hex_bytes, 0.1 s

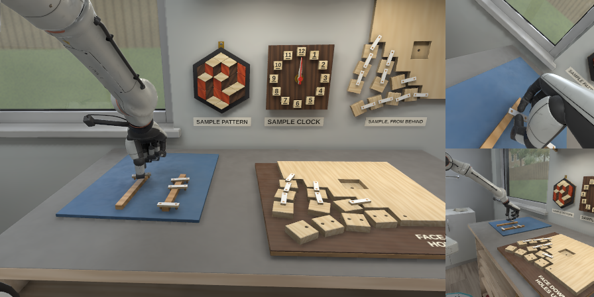R -250 346 772, -1 100 0, -16 -1 99, 0, tips 24 50 155, 26 79 157, 9 63 90, -14 60 80, -31 59 72. Base. Camera 389, 0 32 95, 100 1 0

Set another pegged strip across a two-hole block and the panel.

71E7917AD803809826FFB800800800800800800800800800800800800800800800800800800
